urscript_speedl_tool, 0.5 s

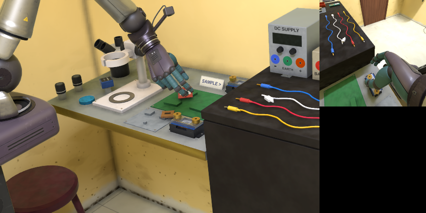R 1 578 1401, 55 81 17, 3 19 -98, 55, tips 15 12 124, 23 81 125, 6 82 125, -10 41 66, -22 39 60. Camera 742, -5 41 91, 99 13 0

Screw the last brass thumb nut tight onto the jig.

speedl(in_tool([0.005, -0.002, -0.009, 0.04, 0.07, -0.05]), a=5)
rq_move(109)
set_thumb([0.000, 0.000, 0.000])
set_index([0.000, 0.000, 0.000])
set_middle([0.000, 0.000, 0.000])
set_ring([0.000, 0.000, 0.000])
set_little([0.000, 0.000, 0.000])
